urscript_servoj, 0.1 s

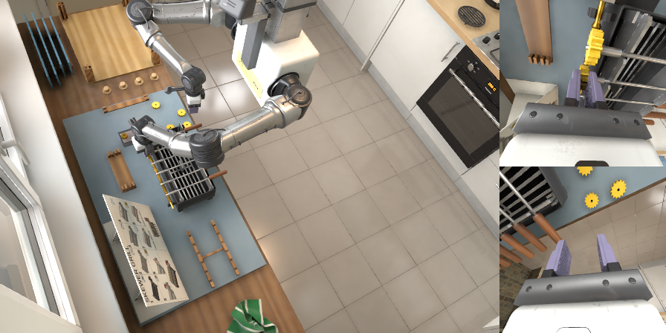R joints 85 27 -110 137 -110 78 -53, 292 -74 1035, 0 1 -100, -26 -97 -1, 45. L joints 93 12 -122 84 97 -59 -21, 539 39 989, -1 0 -100, -100 0 1, 12. Torso joints 468. Base. Camera 757 857 2454, -34 -35 -87, -87 46 16
servoj([1.4802, 0.4762, -1.9191, 2.3825, -1.9175, 1.3618, -0.9259]) # right
rq_move(132) # right
servoj([1.6200, 0.2178, -2.1370, 1.4733, 1.6935, -1.0256, -0.3646]) # left
rq_move(224) # left
set_torso([0.468])
set_base([0.000, 0.000, 0.0000])

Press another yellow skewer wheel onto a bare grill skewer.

servoj([1.4990, 0.6321, -1.9629, 2.3669, -1.9278, 1.3125, -0.9760]) # right
rq_move(104) # right
servoj([1.6246, 0.2185, -2.1359, 1.4756, 1.6914, -1.0245, -0.3609]) # left
rq_move(254) # left
set_torso([0.465])
set_base([0.000, 0.000, 0.0003])
